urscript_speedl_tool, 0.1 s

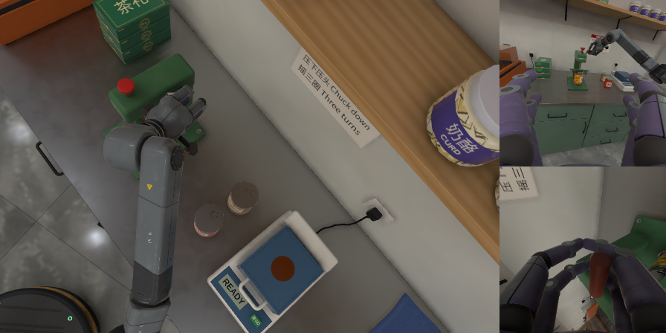R -1 808 423, 43 56 71, -44 82 -37, 0, tips 23 -6 176, 22 8 176, -22 13 177, -22 1 171. L -721 779 139, 89 7 46, 46 -14 -87, 151, tips 22 88 176, 22 -88 176, -22 -88 176, -22 88 176. Camera 1150, 16 94 30, 99 -17 0

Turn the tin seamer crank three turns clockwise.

speedl(in_tool([0.055, -0.139, 0.196, 0.00, 0.00, 0.00]), a=5) # right
rq_move(255) # right
set_thumb([0.000, 0.000, 0.000]) # right
set_index([0.000, 0.000, 0.000]) # right
set_middle([0.000, 0.000, 0.000]) # right
set_ring([0.000, 0.000, 0.000]) # right
speedl(in_tool([0.001, -0.002, 0.005, 0.00, 0.00, 0.00]), a=5) # left
rq_move(0) # left
set_thumb([0.000, 0.000, 0.000]) # left
set_index([0.000, 0.000, 0.000]) # left
set_middle([0.000, 0.000, 0.000]) # left
set_ring([0.000, 0.000, 0.000]) # left
